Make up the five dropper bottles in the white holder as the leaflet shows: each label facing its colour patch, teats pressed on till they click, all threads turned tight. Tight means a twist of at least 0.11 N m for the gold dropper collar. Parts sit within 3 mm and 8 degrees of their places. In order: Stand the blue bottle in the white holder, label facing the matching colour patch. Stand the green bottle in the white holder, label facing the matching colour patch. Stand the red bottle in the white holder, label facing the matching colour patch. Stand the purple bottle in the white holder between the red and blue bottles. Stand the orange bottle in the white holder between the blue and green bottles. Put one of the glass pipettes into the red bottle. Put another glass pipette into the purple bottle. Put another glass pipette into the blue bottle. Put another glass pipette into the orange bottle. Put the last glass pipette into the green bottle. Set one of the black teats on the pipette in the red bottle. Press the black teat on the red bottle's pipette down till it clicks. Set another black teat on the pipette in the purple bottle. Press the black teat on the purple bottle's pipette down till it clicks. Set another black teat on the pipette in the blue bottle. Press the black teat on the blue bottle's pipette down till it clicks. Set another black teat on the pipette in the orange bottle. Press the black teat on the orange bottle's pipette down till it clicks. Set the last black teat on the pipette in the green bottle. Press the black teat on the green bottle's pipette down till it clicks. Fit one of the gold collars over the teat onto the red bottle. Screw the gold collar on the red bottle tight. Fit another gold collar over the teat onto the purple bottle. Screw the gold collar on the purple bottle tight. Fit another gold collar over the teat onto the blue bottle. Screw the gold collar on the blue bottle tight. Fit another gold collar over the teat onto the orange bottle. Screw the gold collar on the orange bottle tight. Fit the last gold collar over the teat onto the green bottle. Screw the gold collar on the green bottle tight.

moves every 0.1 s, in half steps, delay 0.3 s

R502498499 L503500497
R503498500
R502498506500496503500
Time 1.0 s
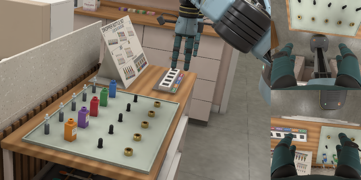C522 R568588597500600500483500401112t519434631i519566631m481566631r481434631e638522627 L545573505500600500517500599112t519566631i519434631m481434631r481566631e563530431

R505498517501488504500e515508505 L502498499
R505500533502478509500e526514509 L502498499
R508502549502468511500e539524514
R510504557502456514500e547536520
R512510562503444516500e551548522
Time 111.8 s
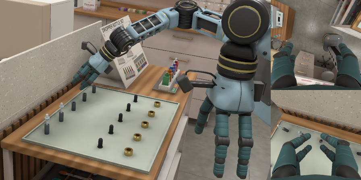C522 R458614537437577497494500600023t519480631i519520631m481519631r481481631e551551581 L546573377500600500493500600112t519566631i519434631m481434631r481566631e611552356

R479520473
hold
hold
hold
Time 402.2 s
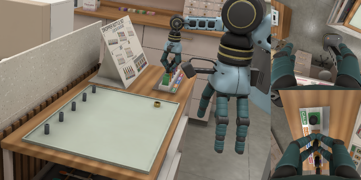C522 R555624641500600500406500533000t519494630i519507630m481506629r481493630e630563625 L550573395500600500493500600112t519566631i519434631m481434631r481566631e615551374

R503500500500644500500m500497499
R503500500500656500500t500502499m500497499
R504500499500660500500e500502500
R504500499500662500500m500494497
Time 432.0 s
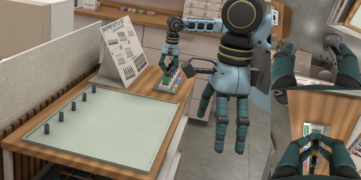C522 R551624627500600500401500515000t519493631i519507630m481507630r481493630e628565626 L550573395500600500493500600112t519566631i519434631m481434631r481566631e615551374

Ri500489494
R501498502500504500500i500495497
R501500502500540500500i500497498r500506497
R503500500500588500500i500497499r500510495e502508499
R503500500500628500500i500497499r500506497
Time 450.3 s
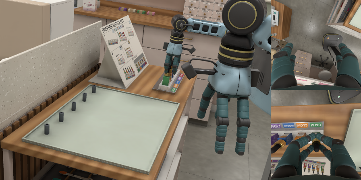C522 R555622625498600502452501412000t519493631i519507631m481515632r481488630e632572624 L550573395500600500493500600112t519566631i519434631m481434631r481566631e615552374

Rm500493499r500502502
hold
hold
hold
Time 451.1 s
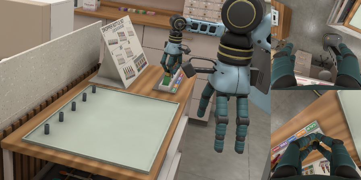C522 R554622624500600501426500433000t519493631i519507631m481510630r481486632e631572624 L550573395500600500493500600112t519566631i519434631m481434631r481566631e615552374

Ri500511501m500511500r500493500
Ri500508500m500509501r500498500
Ri500506500m500506502
hold
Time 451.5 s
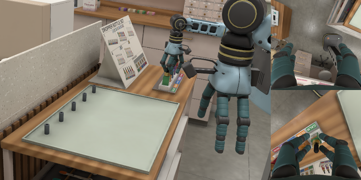C522 R555622624500600500426500433025t519476631i519518631m481518629r481477631e631572624 L550573395500600500493500600112t519566631i519434631m481434631r481566631e615551374

hold
hold
R503466500
R504432502
R506406510500494500500
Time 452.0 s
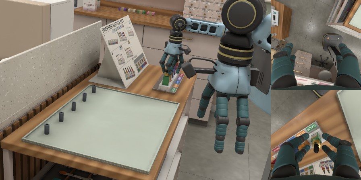C522 R554622624500600500426500433032t519476631i519524631m481524631r481476632e631572624 L550573395500600500493500600112t519566631i519434631m481434631r481566631e615551374

R511400525500486500500e497474505
R519410555500470500500e504460505
R530422586499454498500e513450502
R535432607499442498500e514446501
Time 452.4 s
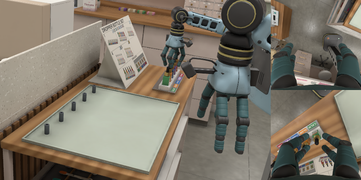C522 R555609625500600500428500431032t519476631i519524631m481524631r481476632e630570625 L550573395500600500493500600112t519566631i519434631m481434631r481566631e615551374

R541438616500438500500e514442501
R538442613500440500500e509440498 Le500500500
R535448600503446500500e502444499
R522464568503462500500
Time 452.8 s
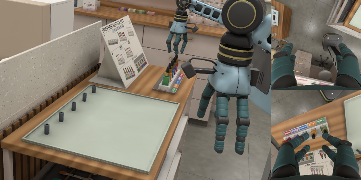C522 R560598640500600499450499414032t519476631i519524631m481524631r481476632e632562625 L550573395500600500493500600112t519566631i519434631m481434631r481566631e615551374

R513480536
hold
hold
hold
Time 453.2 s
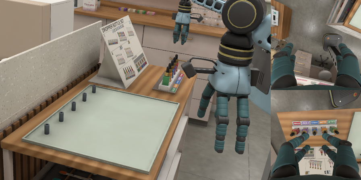C522 R564591653500600499472499404032t519476631i519524631m481524631r481476632e632555625 L550573395500600500493500600112t519566631i519434631m481434631r481566631e615552374

R503498500
Rt500480500i500516500m500517500r500484500
Rt500473500i500520501m500520501r500480501
Ri500520501m500520501r500480501
Ri500517500m500516500r500482499
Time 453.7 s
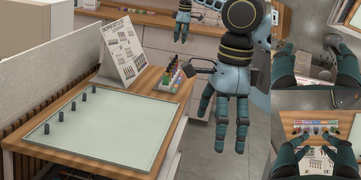C522 R564591653500600500473500404032t519476631i519524631m481524631r481476632e632555625 L550573395500600500493500600112t519566631i519434631m481434631r481566631e615551374

Ri500512499m500511499
hold
Rr500497499
hold
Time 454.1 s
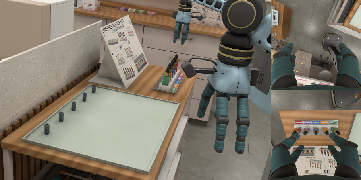C522 R564591653500600500472500404080t519449631i519546632m481546632r481453632e632555625 L550573395500600500493500600112t519566631i519434631m481434631r481566631e615552374

hold
hold
hold
hold
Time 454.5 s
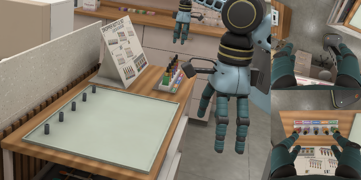C522 R564591653500600500472500404086t519449631i519551631m481551631r481449631e632555625 L550573395500600500493500600112t519566631i519434631m481434631r481566631e615552374

hold
hold
hold
hold
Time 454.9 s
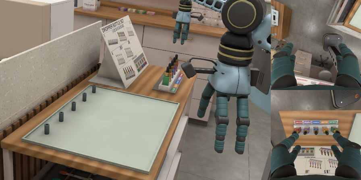C522 R564591653500600500472500404086t519449631i519551631m481551631r481449631e632555625 L550573395500600500493500600112t519566631i519434631m481434631r481566631e615552374

hold
hold
hold
hold
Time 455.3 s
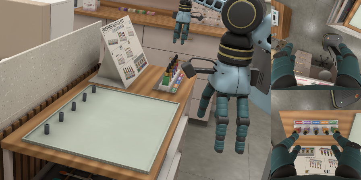C522 R564591653500600500472500404086t519449631i519551631m481551631r481449631e632555625 L550573395500600500493500600112t519566631i519434631m481434631r481566631e615552374

done
